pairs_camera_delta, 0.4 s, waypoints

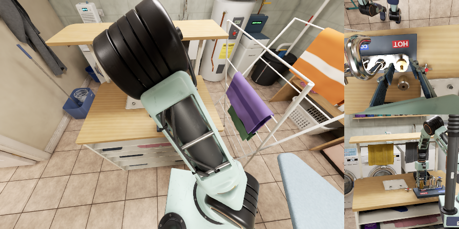R -43 -18 713, 0 60 80, -96 23 -18, 49. Camera 645, 0 -60 -80

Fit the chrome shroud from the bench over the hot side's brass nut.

position x=+0 y=-18 z=-22 rotation rx=+0.0 ry=-12.4 rz=-16.5
